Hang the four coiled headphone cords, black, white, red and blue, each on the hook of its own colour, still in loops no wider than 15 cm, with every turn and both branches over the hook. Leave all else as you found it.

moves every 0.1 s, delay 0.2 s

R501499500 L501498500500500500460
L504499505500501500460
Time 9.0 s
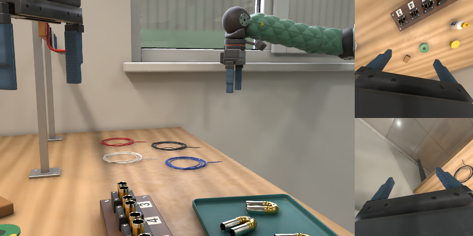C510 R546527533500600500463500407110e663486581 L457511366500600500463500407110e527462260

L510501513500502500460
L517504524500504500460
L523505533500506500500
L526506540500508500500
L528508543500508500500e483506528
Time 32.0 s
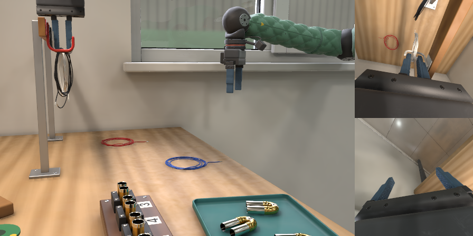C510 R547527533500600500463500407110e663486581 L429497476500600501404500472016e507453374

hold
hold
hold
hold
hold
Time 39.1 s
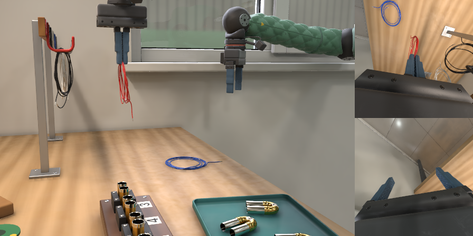C510 R547527533500600500463500407110e663486581 L469504458499600501404499471002e502462337

L509478451
L504479452
L493482458
L482484466e503493484
L475488475
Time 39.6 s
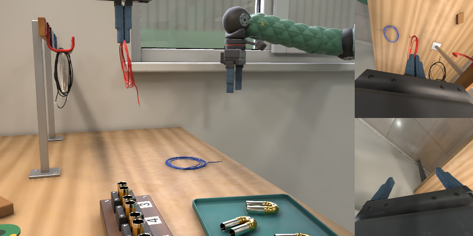C510 R547527533500600500463500407110e663486581 L472493433499600501404499471002e504459313

L475491483
L480493490
L487496494
L494497496
hold
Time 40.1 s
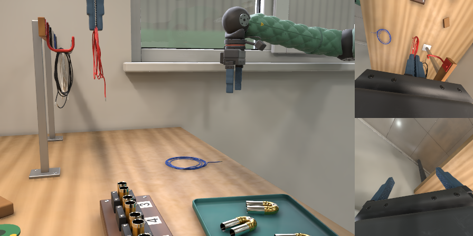C510 R546528533500600500463500407110e663487582 L461488423500600500404500471002e506456306

hold
hold
L500499499
hold
hold
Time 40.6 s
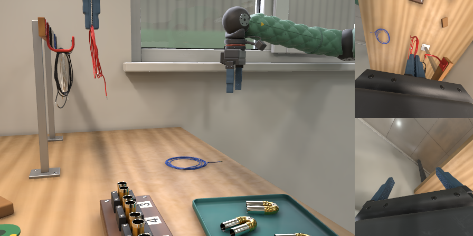C510 R547527533500600500463500407110e663487582 L460488423500600500404500471002e506456306

hold
L493498496
L484498493
L478499492
L476500492500501500500
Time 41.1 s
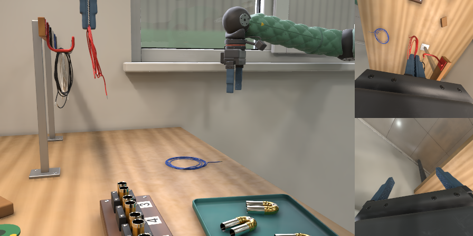C510 R547527533500600500463500407110e663487582 L457488422500600500404500471002e506456306

L477504494
L481508496
L489513501
L495515504
L498515505
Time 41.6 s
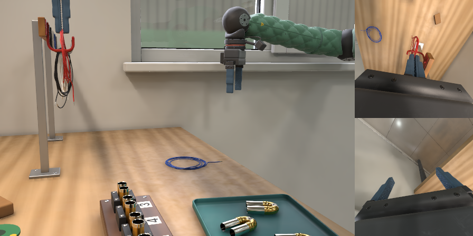C510 R547527533500600500463500407110e663487582 L446491420500600500404500472002e505456309

L500511504500500500514
L500505502
hold
hold
hold
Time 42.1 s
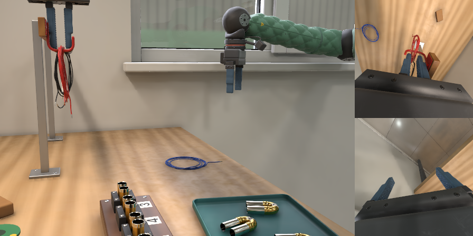C510 R547527533500600500463500407110e663487582 L444497423500600500404500472016e505460311

L501499498
hold
hold
hold
hold
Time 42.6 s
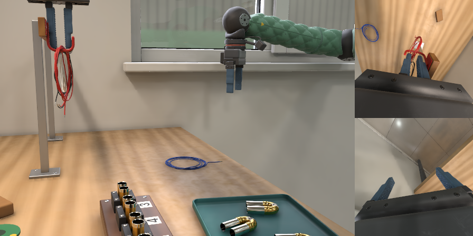C510 R547527533500600500463500407110e663487582 L445497422500600500404500472016e505460311

hold
hold
L501488499e498494509
L503478499
L509472501500499500500
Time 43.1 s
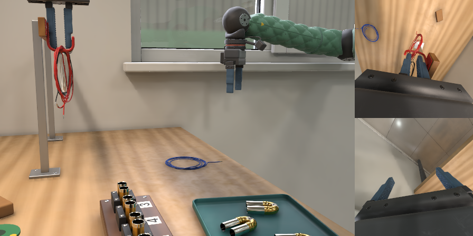C510 R547527533500600500463500407110e663487582 L445497422500600500404500472016e505460311

L517475503
L530484507
L542494511
L549502514e499504503
L552507516500500500528
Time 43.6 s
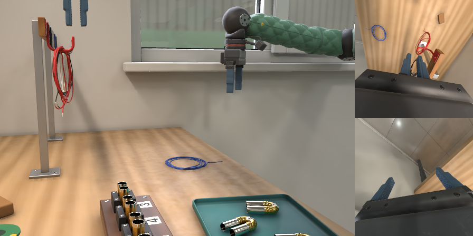C510 R547527533500600500463500407110e663487582 L454486425500600500404500471016e505455311

L549517516
L545527517
L535537516
L528544515e498522514
L523549513
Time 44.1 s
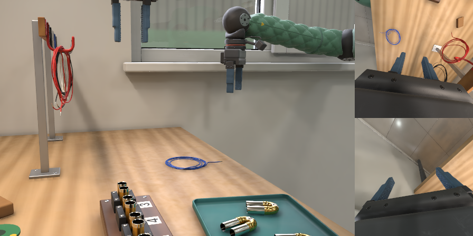C510 R547527533500600500463500407110e663487582 L479495434499600500404499471044e505459311

L519549512
L519549512
L519551513
L515547511e502526513
L512544508e502522512
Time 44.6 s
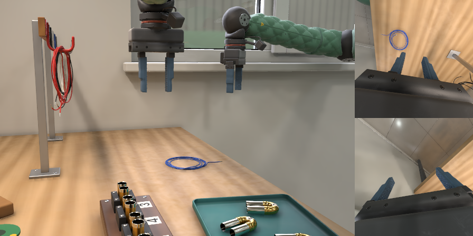C510 R547527533500600500463500407110e663488582 L490522442500600500404500471044e505472315

L510541505e502521512
L507539503
L504536502
L502532500
L502523499
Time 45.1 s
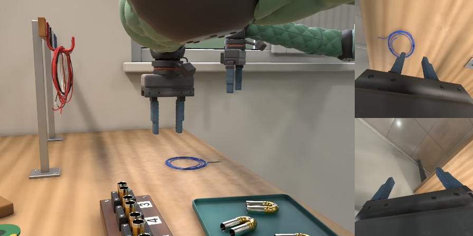C510 R547527533500600500463500407110e663487582 L495546446500600500404500471044e506483319

L502515499
L501507499
hold
hold
hold
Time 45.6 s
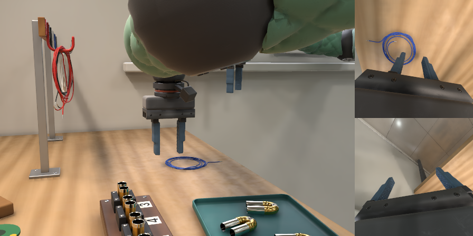C510 R547527533500600500463500407110e663487582 L496555446500600500404500471044e507489320

hold
hold
L500499499
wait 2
L500498499
hold
L500499499
L501505499
L501511499
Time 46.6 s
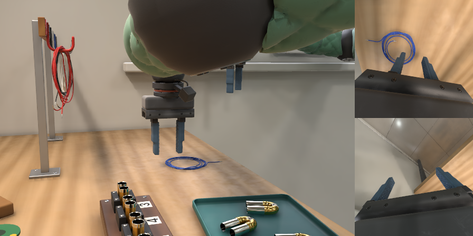C510 R547527533500600500463500407110e662487581 L495555446500600500404500471044e507489320

L501512499
L501510499
L501508499e501505504
L501507499e500502505
L501503499e500502505
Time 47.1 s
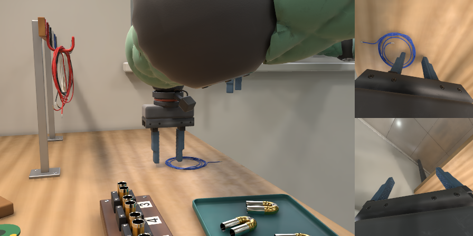C510 R547527533500600500463500407110e662487581 L495561446500600500404500471044e508492321

hold
hold
L500499499500501499460
L500499499500501499460
L501499499500500500460
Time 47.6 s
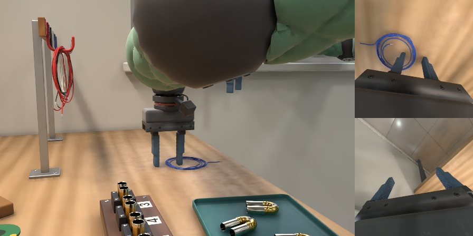C510 R547527533500600500463500407110e663487581 L495563446500600500404500471044e508492321

L501499499501500501465
hold
L501499498500500500500
hold
L500499499
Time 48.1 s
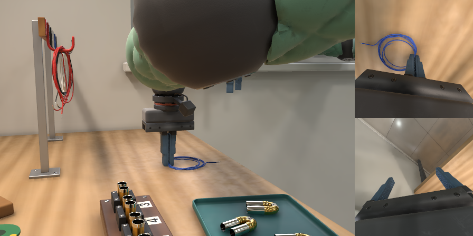C510 R547527533500600500463500407110e663487581 L495563446500600500404500472001e508492320

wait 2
L502490499
L504479500
L505466501
L507456501
L507451501e495481505
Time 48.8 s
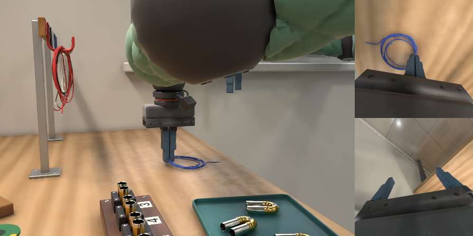C510 R547528533500600500463500407110e662487581 L496559446500600500404500472001e508491320

L508451501e494477507
L505450504
L502452507
L494456515501500501500
L485460523502500502500
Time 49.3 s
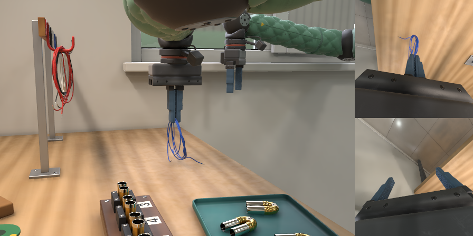C510 R547528533500600500463500407110e663487581 L499535448500600500404500472001e505479321

L478466530503500503500
L472471535503500505500e496486537
L469476537503499505500e497486540
L468476538504500505500e498487542
L468478537504500505500
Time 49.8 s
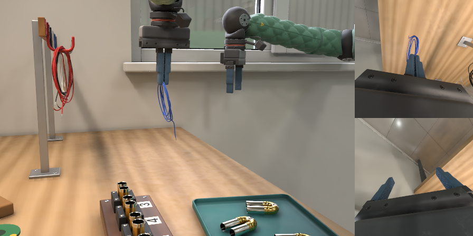C510 R547528533500600500463500407110e662487581 L490516461496600504404497472001e503470333

L468477538504500505500
L468477538504500505500
L468477538504500505500
L468477537503500506500e506485547
L468478536503500506500
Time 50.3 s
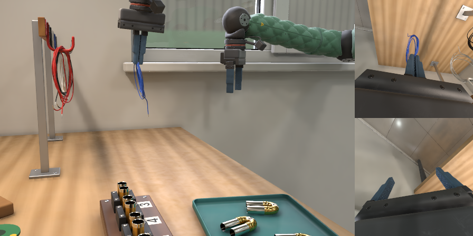C510 R547527533500600500463500407110e662488582 L473504482488599510405491471001e503463352

L465477533504500506500
L464480526504499506500
L461481518504499504500
L461484508502500502500
L464488499e509493529
